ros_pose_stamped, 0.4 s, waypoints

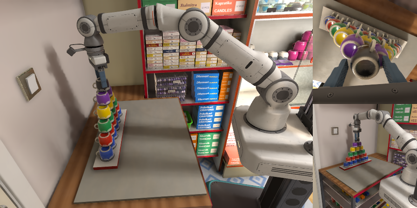R 758 54 1119, 0 -1 -100, 67 -75 0, 64. Base. Camera 366 706 1441, 20 -83 -53, -98 -21 -4
pose: {position: {x: 0.7578, y: 0.0539, z: 1.1186}, orientation: {x: 0.934, y: 0.357, z: -0.002, w: 0.002}}
gripper: {position: 0.0639}
base: {forward: 0.0000, left: 0.0000, turn_left: 0.000}

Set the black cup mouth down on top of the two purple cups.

pose: {position: {x: 0.7512, y: 0.0435, z: 1.1678}, orientation: {x: 0.935, y: 0.353, z: -0.003, w: 0.001}}
base: {forward: -0.0001, left: 0.0000, turn_left: 0.000}
